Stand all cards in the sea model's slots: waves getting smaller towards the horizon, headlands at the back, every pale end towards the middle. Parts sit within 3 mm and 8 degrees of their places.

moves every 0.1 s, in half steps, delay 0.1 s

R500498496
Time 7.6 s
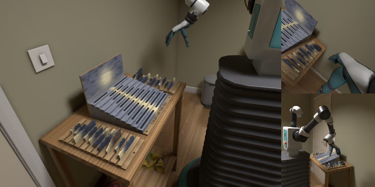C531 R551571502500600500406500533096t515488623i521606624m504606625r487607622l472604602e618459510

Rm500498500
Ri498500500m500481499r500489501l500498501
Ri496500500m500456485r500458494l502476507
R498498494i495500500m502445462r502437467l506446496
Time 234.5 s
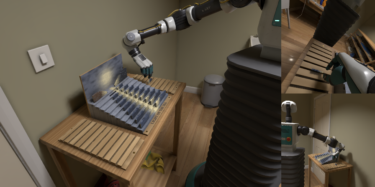C531 R505610482503600499580497441005t515533625i515561625m506543574r490540566l479539560e556536498

R516524519463480509500
R508526505478488506500
R504524498490496503500
R502518496
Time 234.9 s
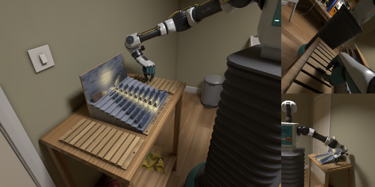C531 R506616484500598480586490450005t515533625i515561625m506543574r490540566l479539560e556540497

R502510498
hold
hold
hold
Rt500506500i500495500
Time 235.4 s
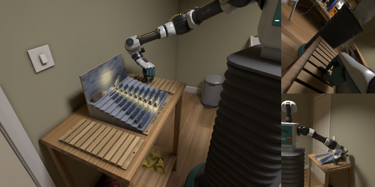C531 R506617484499598479586490450004t515533625i515561625m506543574r490540566l479539560e556541495

hold
Ri501494500
Rt500506500i501494500
Rt500505500i501494500
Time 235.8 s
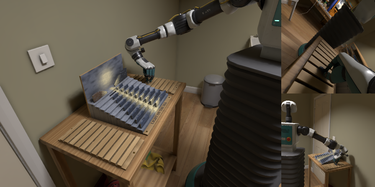C531 R506617484499598480586490450000t515538625i516556626m506543574r490540566l479539560e556541496

Rt501504498i501496498
Rt501507497i501492496m500500497r500500497l501500498
hold
R502490498t501506498i501497498m500500497r500500497l501500497
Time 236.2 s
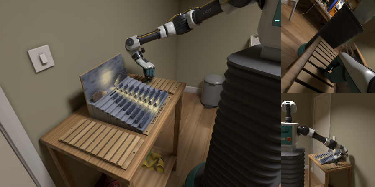C531 R506618484499598480586490450000t515539625i516554626m506543572r490540564l479539558e556541495

R502478498t501505498m500500497r500500497l500500497
R502468496508502499500t501504499m500500497r500501498
R499464492518506495500l500501499
R495464482531512491500r500501499l500501499
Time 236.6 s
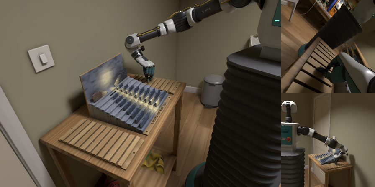C531 R506613484500599485585492448000t515539624i517555626m506544569r490540561l479539555e556537498

R486464471546522492500
R479464460554532496500
R472464454554540500500
R470466450551546506500
